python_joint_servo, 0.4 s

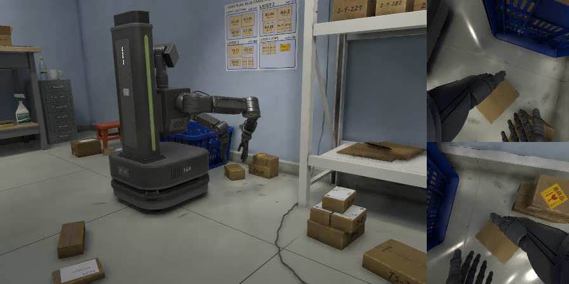R joints 85 33 -117 75 -62 56 -121, 500 -116 157, -63 52 -57, 59 -16 -79, 31, tips 57 74 73, 28 114 89, 5 122 93, -18 114 89, -40 96 77. L joints 73 -2 -105 85 -127 78 65, 485 -105 157, 77 -29 -57, 43 -44 79, 31, tips 58 -74 73, 27 -113 89, 5 -122 93, -18 -115 89, -40 -96 77. Torso joints 53. Base. Camera -994 -1342 673, 71 67 -22, 68 -73 -3
right.servo_j([1.485, 0.568, -2.039, 1.311, -1.090, 0.984, -2.110])
right.gripper.move(0.031)
right.move_thumb(0.057, 0.074, 0.073)
right.move_index(0.028, 0.114, 0.089)
right.move_middle(0.005, 0.122, 0.093)
right.move_ring(-0.018, 0.114, 0.089)
right.move_little(-0.040, 0.096, 0.077)
left.servo_j([1.279, -0.031, -1.829, 1.477, -2.222, 1.360, 1.129])
left.gripper.move(0.031)
left.move_thumb(0.058, -0.074, 0.073)
left.move_index(0.027, -0.113, 0.089)
left.move_middle(0.005, -0.122, 0.093)
left.move_ring(-0.018, -0.115, 0.089)
left.move_little(-0.040, -0.096, 0.077)
torso.move(0.053)
base.move(0.000, 0.000, 0.000)

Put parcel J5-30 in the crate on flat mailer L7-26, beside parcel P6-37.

right.servo_j([1.363, 0.505, -2.036, 1.174, -1.087, 0.929, -2.191])
right.move_thumb(0.058, 0.074, 0.073)
right.move_middle(0.005, 0.122, 0.094)
right.move_little(-0.040, 0.097, 0.077)
left.servo_j([1.104, -0.040, -1.789, 1.352, -2.382, 1.318, 1.063])
left.move_ring(-0.019, -0.116, 0.088)
left.move_little(-0.039, -0.097, 0.077)
